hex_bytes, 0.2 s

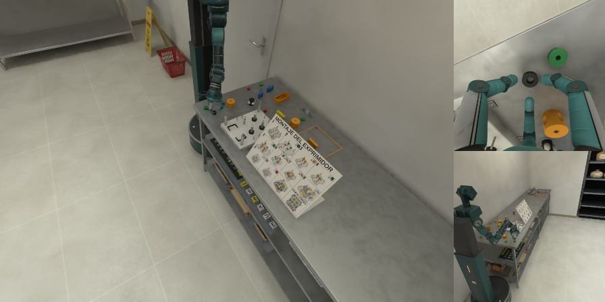R -50 967 1098, 1 100 -1, 37 0 93, 47, tips 0 -32 152, 27 16 152, -27 16 152. Base. Camera 1005, 3 79 61, 100 -3 0

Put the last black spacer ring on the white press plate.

8148068127FE7FF80DAE6800800800800800800800800800800800800
